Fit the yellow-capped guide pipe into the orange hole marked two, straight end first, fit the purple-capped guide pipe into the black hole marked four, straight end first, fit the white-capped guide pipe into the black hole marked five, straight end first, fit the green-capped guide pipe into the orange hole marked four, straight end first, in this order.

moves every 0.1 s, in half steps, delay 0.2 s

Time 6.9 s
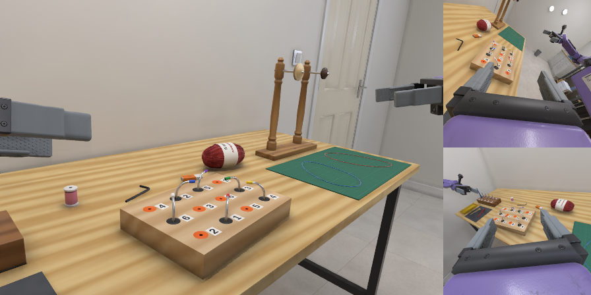C515 R584512406403520515515502599094e700507342 L458524338567521571572461443094e464470240

hold
R499498502
R494492504501500503500
R483480507503498508500
R469468513504498513500e491486531
R455454522506498519500e482478549
R442446533507502522500e475468561
R431438543506506523500e464464574
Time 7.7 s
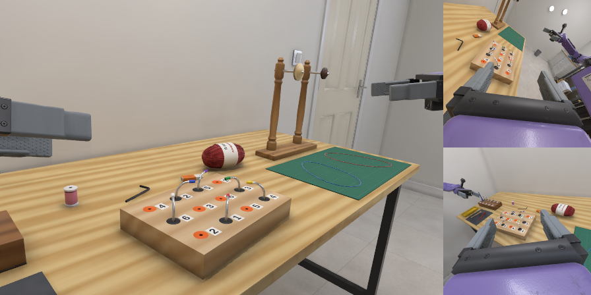C515 R580507408402514514514501599094e698505347 L458524338567521571572461443094e464470240

R421438554504510522500e456456581
R412444563504516518500
R404458570502522510500
R396476572500526500500
R390500570497528487500
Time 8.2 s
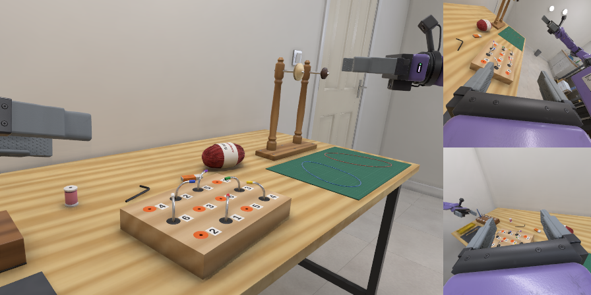C515 R565496418402500520520499598094e691498360 L458524338567521571572461443094e464470240

R385524558496528473500e397434578
R384548542494526459500e388432569
R390572522494520445500e383430557
R401598505491514435500e379442548
R416618493487508428500e376458540
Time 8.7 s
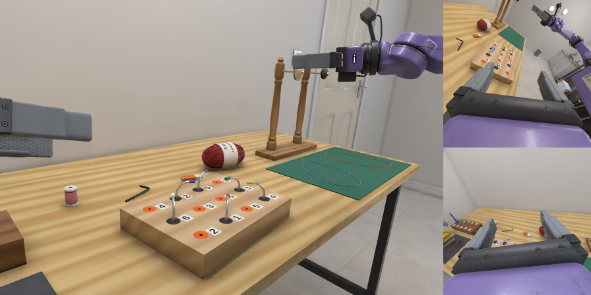C515 R539500431410519538538496592094e667482380 L458524338567521571572461443094e464471240

R436632481484502427500e381472531
R451636464479494426500e386488525
R463630445475488431500e394498518
R469614428472482441500e404504512
R476594420471478451500e418510507
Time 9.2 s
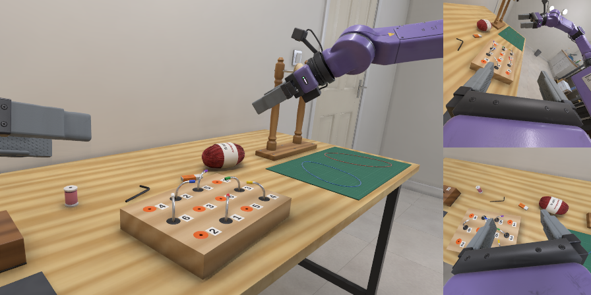C515 R525524428429561535535488593094e646476387 L458524338567521571572461443094e464470240

R479572422474478462500e433512504
R485552432479480471500
R491534448483484480500
R496518469490490488500
R498508486
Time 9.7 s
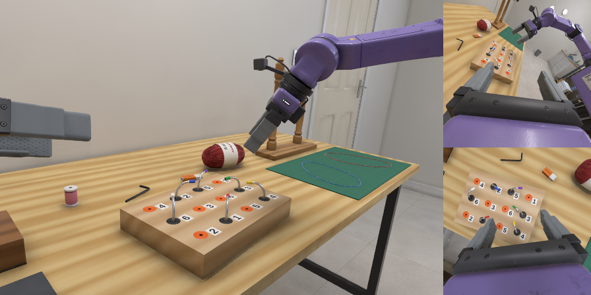C515 R520543411451586510517498599094e628478388 L458524338567521571572461443094e464470240

hold
hold
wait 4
R500518500500500500460
R500540500500500500460
R500568500499500502460
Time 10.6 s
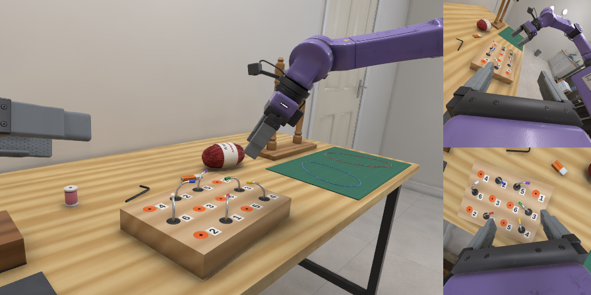C515 R520544410452588507515500599094e626478388 L458524338567521571572461443094e464470240

R499580502499500502468
R501582503
R502572501500500500492
R502556501
R500538500
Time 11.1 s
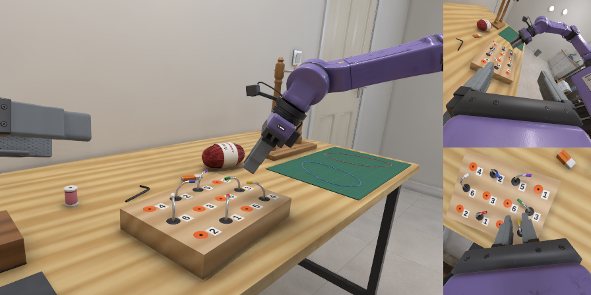C515 R520556410452587507515500599022e625484389 L458524338567521571572461443094e464470240

R500522500
hold
hold
R501498498500500500486
hold
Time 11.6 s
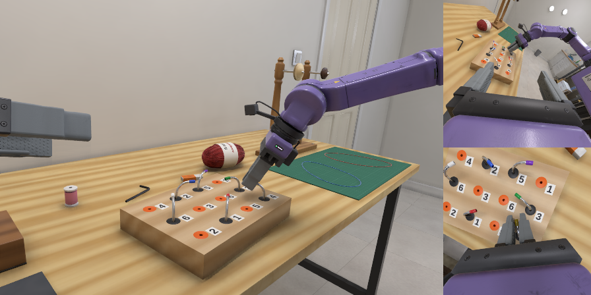C515 R520565410452587507515500599014e623488390 L458524338567521571572461443094e464470240

hold
hold
R500500500
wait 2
R500492500
R500484500
R500472500
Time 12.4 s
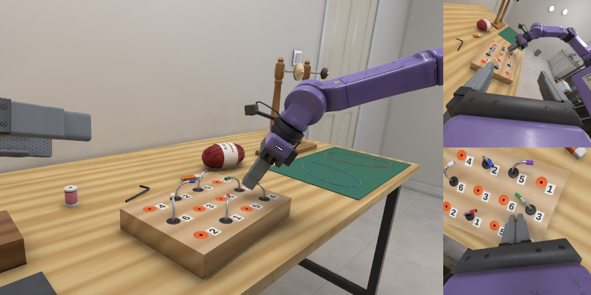C515 R520565410452588507515500599005e623488390 L458524338567521571572461443094e464470240

R498464499
R497450496500504500500
R492438494500510500500
R484436483502522501500
R473444473502532501500
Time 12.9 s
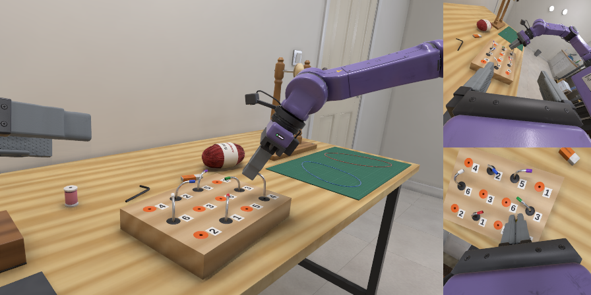C515 R519556410452587508517500599005e624484389 L458524338567521571572461443094e464470240

R468464466502540501500
R465480464501544503500
R465494462501546503500
R466498460503546504500
R467498459504546502500
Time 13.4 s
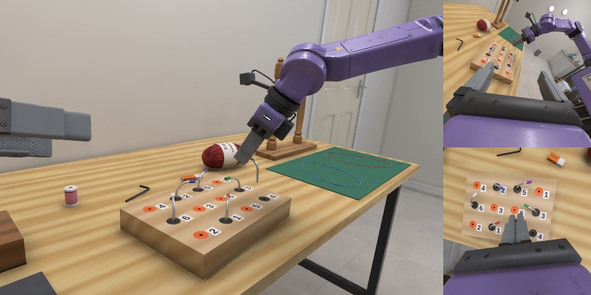C515 R514548404455587520540500592005e620477387 L458524337567521571572461443094e464470240

R469498459504546502500
R470498458502548501500
R470498458502548501500
R470498458502546501500
R471500456502546501500
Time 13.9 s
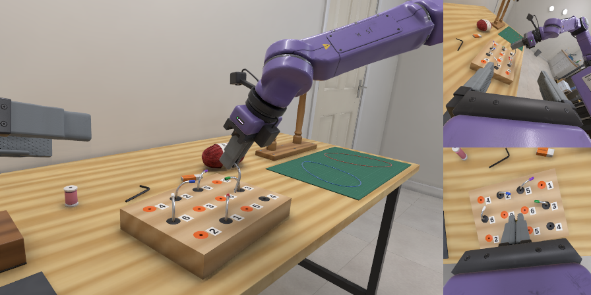C515 R506548394465586537572499570005e604472381 L458524338567521571572461443094e464470240

R471498456503546504500
R474500455501546503500
R474500453502546501500
R474504453502544501500
R476514454504542502500
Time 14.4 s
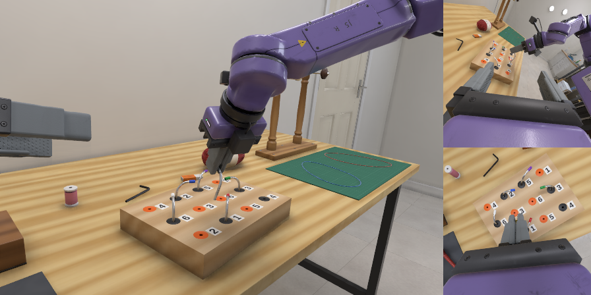C515 R500548385479585548591500542005e589471371 L458524338567521571572461443094e464470240

R478528460504536502500
R486542470502526501500
R491550482500516500500
R497548492499508502500
R499538497
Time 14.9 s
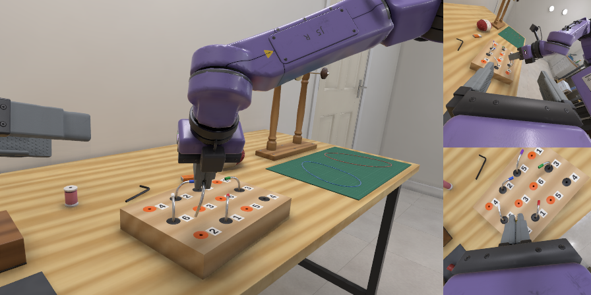C515 R496553377490584553598499519005e579475363 L458524337567521571572461443094e464470240

hold
R500508500
hold
hold
hold
hold
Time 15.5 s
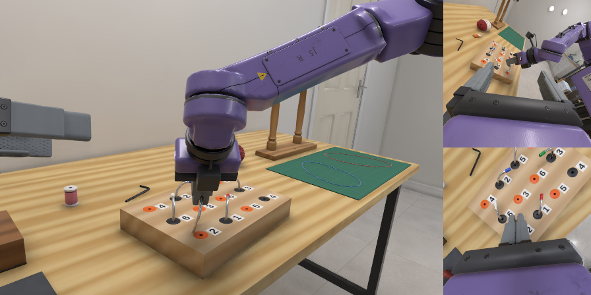C515 R496559377491584553599500517005e576480362 L458524338567521571572461443094e464470240

hold
R500490500
R500482500499500497500
R500480500497500492500
R500486500495498484500
R500494500491496478500
R498500499490494475500
R500502500490494475500
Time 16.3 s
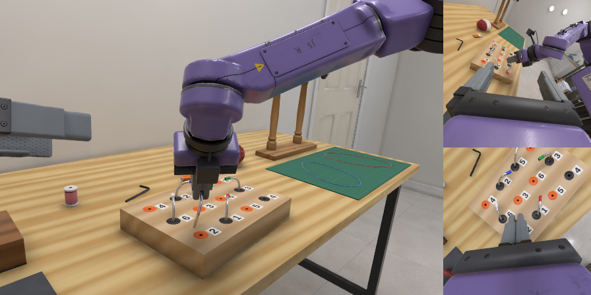C515 R495556377495586551598495517005e575479360 L458524338567521571572461443094e464470240

R500504500492494476500
R500504500492496480500
R500506500495496484500
R500508500497498489500
R501512498
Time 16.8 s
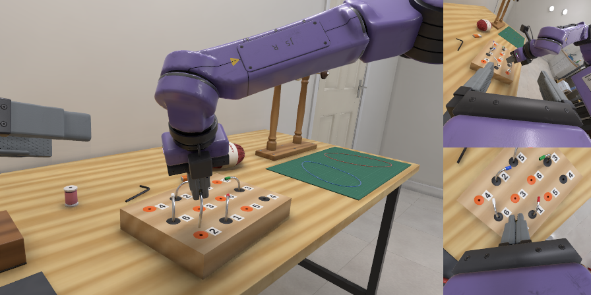C515 R495557377508588546596480522005e571483355 L458524338567521571572461443094e464470240

R500510500499500497500
hold
R500502500
hold
hold
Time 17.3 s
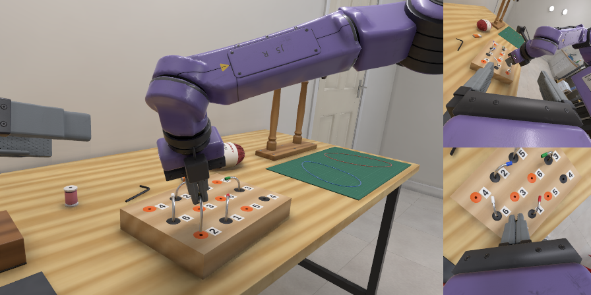C515 R495559377512589544594476523005e569486352 L458524338567521571572461443094e464470240

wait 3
R502500501503500499500
R502502501505500498500
R503506499
R501510498
R500514500
R500514500
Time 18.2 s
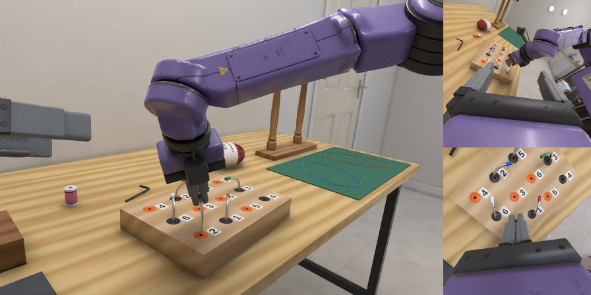C515 R495560377513588546594474523005e569486352 L458524338567521571572461443094e464470240

R500516500
R500516500
R500516500
R500512500
R500508500
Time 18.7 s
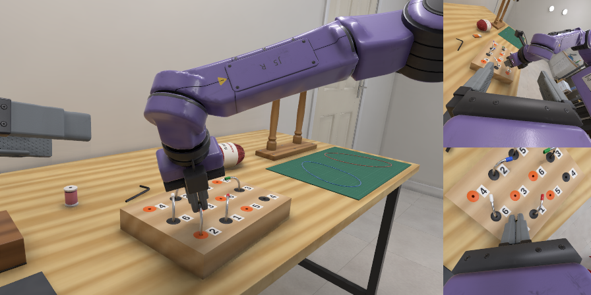C515 R495563377513588546594474523005e568488351 L458524338567521571572461443094e464470240

hold
hold
R500500500500500500517
hold
hold
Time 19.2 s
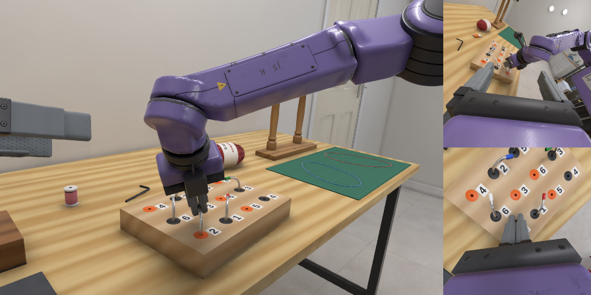C515 R495564377513588546594474523011e568489351 L458524338567521571572461443094e464470240

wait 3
R502476501
R501452503
R502432519497506510500
R502432535494514520500
R505450556492522529500
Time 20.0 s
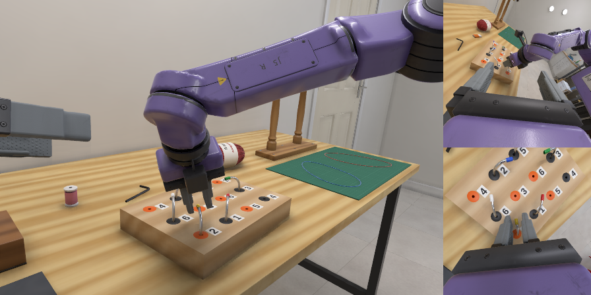C515 R495561377513588546594474523022e568487352 L458524338567521571572461443094e464470240

R504472567489524535500
R504490572488526537500
R503498573487526538500
R502500571488526537500
R504500572490526537500
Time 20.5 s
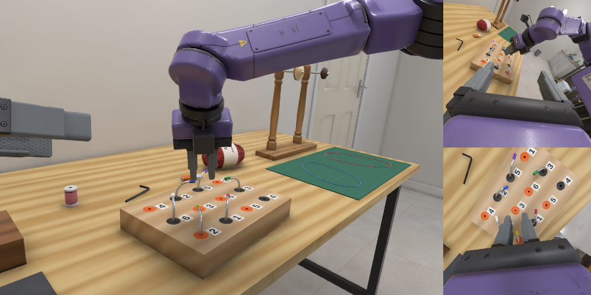C515 R496551389499592540600498508022e579481365 L458524338567521571572461443094e464470240

R504498572490526537500
R504500572489526539500
R503500573489526539500
R502500571487528538500
R502500571488526537500e543520531
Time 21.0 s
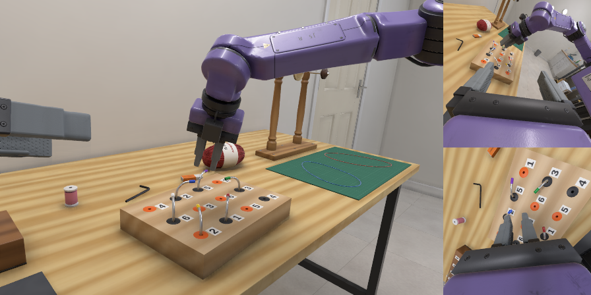C515 R496551403482592535597522490022e588483374 L458524338567521571572461443094e464470240

R503502569488526537500e540518527
R502506562492522534500e535522524
R502512553492520529500
R501520537494514520500
R502526523495508513500
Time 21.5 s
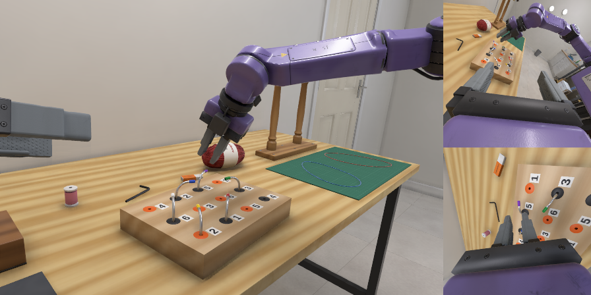C515 R497552418464588532583545469022e597488381 L458524338567521571572461443094e464471240

R502520510499504506500
R500510504
hold
hold
hold
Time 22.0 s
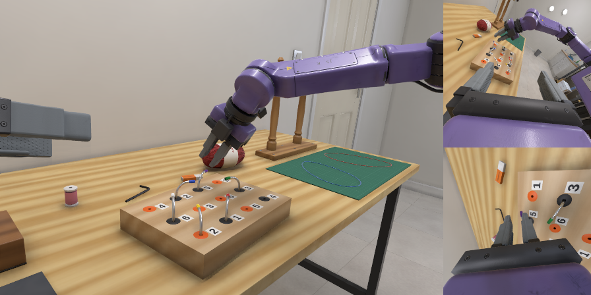C515 R497556423458585532576552462022e599492382 L458524338567521571572461443094e464470240

R501516498
R500532500
R496544503
R489542508502500501492
R488534510
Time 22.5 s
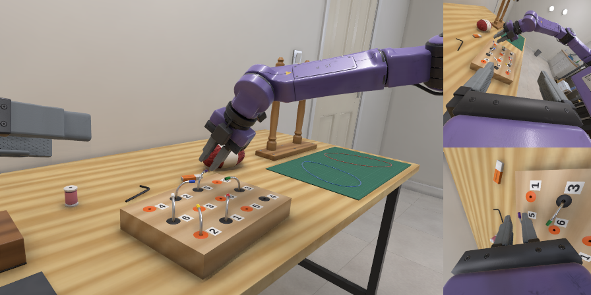C515 R497559423458585532576552462022e599493382 L458524338567521571572461443094e464470240

R489524508
hold
R497504501
R500500500
R500500500500500500486
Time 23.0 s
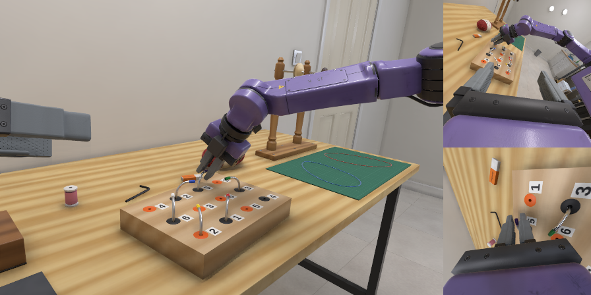C515 R495565425458584533576553462014e595498380 L458524338567521571572461443094e464470240

hold
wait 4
R500494500
R500486500
R502472501
R502460501
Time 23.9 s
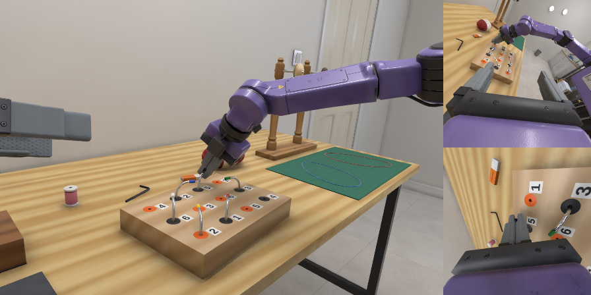C515 R495564425458584533576553462005e595498380 L458524338567521571572461443094e464470240

R504448500
R510438498500498500500
R532430494500494500500
R561432486503488499500
R595450481504484497500
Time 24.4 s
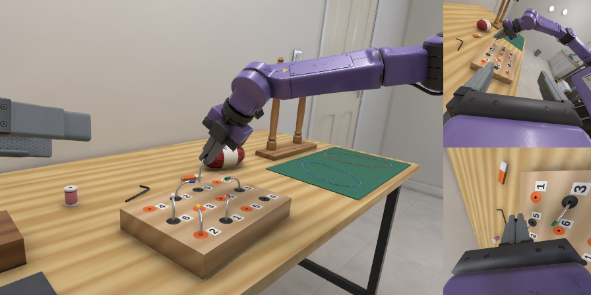C515 R496555425457584533576553463005e597493381 L458524338567521571572461443094e464470240

R614474475505482498500
R624494473505480496500
R619506473505480496500
R604524477505482496500
R583542482504486497500
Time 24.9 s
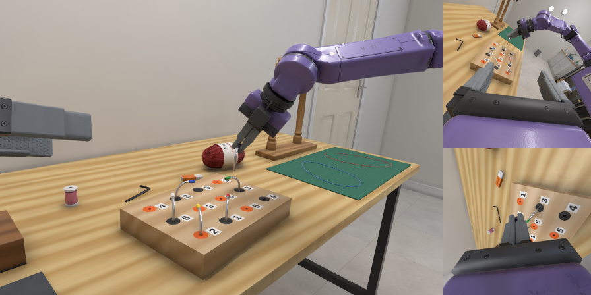C515 R516547420454583531580554474005e620484388 L458524338567521571572461443094e464470240

R554558487501490498500
R530560493
R511552497
R503536499
R500520500
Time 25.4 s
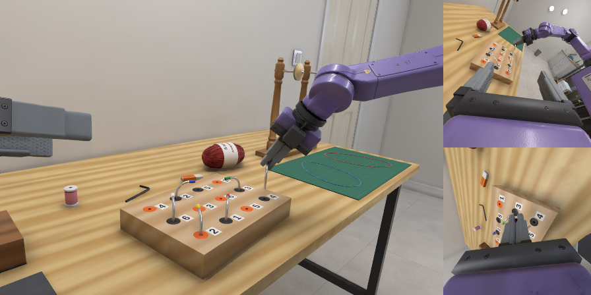C515 R530556417453583529583553482005e636486390 L458524338567521571572461443094e464470240

hold
hold
hold
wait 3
R501500498503500499500
R501502498504500500500
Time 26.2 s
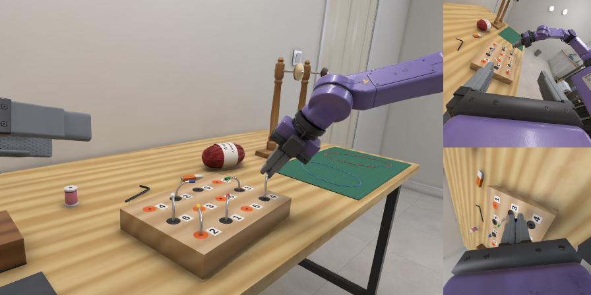C515 R530559417453583529583553482005e636488390 L458524338567521571572461443094e464470240

R501506498
R500508500503500499500
R500510500
R500512500
R500516500
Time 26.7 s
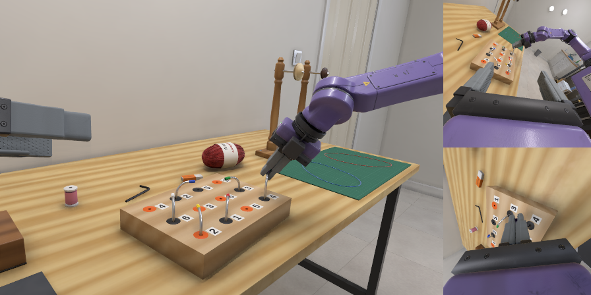C515 R531560417453583530583553483005e635488390 L458524338567521571572461443094e464470240

R500518500
R500516500
R500512500
hold
hold
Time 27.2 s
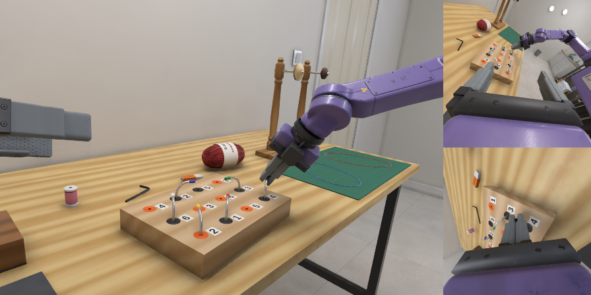C515 R530564417454583530583553484005e634490390 L458524338567521571572461443094e464470240

hold
R500502500500500500517
hold
hold
hold
hold
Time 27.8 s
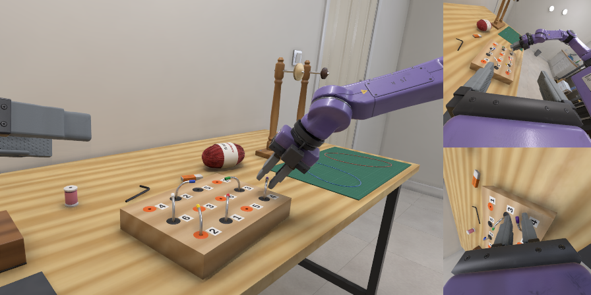C515 R530564417453583531583553483022e634490390 L458524338567521571572461443094e464470240

hold
R510480494
R517458489
R519426489
R508402493
R493388492504498497500
R475388487506496492500
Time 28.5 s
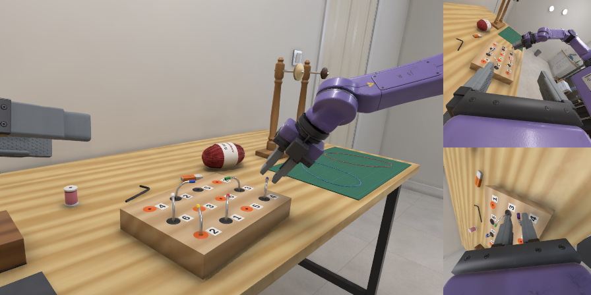C515 R533557415453583531583553484022e639486390 L458524338567521571572461443094e464470240

R449412472513492484500
R424440459517490475500
R403470448523488469500
R394488444525486468500
R393496441527486469500
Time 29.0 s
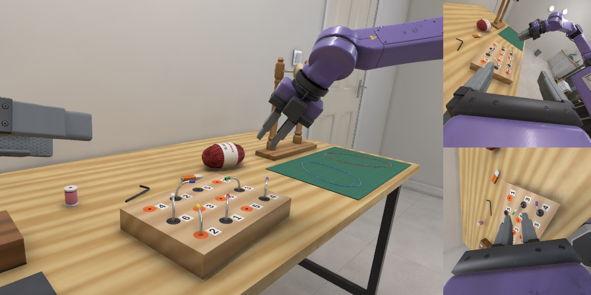C515 R524538410460585535589546491022e625474387 L458524338567521571572461443094e464470240

R395500442527486469500
R397498443528486467500
R394500444528484467500
R395506442528484467500
R399516444526486471500
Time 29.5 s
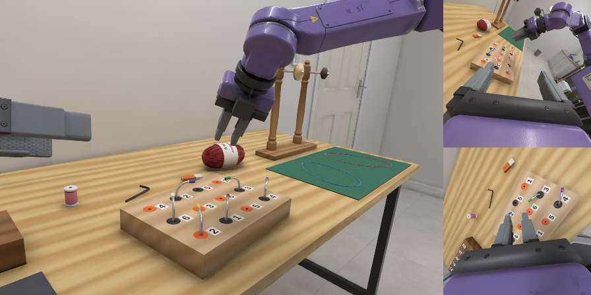C515 R503537400475585547597525506022e599470377 L458524338567521571572461443094e464470240

R416544453522488475500
R439568466515490483500
R466584483509494491500
R487584495
R497570501
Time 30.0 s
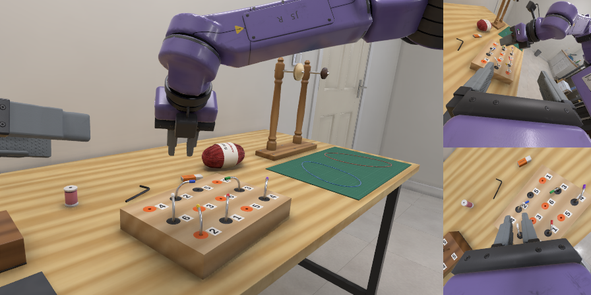C515 R484543388488580559598502518022e572479356 L458524337567521571572461443094e464470240

R501554503
R502530501
hold
hold
hold
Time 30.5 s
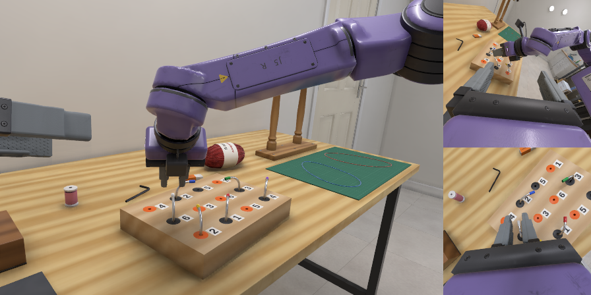C515 R482557388488579560598500519022e569489353 L458524338567521571572461443094e464470240

hold
hold
R499512502
R499524502
R499534502
R500536500500500500492
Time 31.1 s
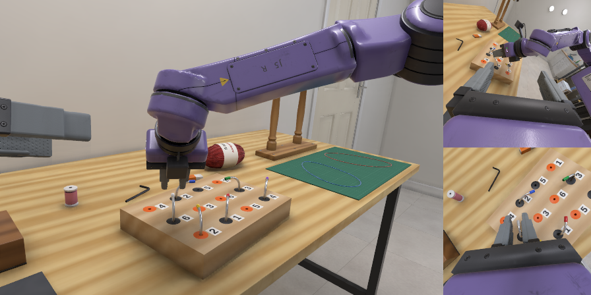C515 R482558388488579560598500519022e569490353 L458524337567521571572461443094e464470240

R500530500
R501524498
R500512500
hold
hold
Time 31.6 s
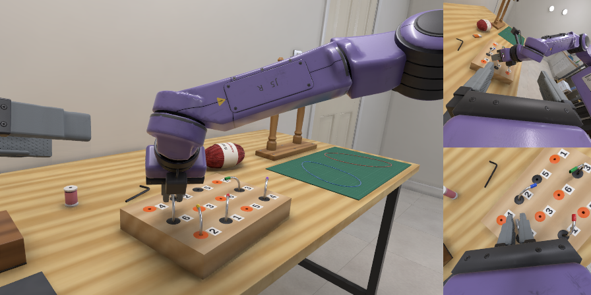C515 R482564388488579560598500519014e568494352 L458524338567521571572461443094e464470240

R500500500500498500486
hold
hold
hold
hold
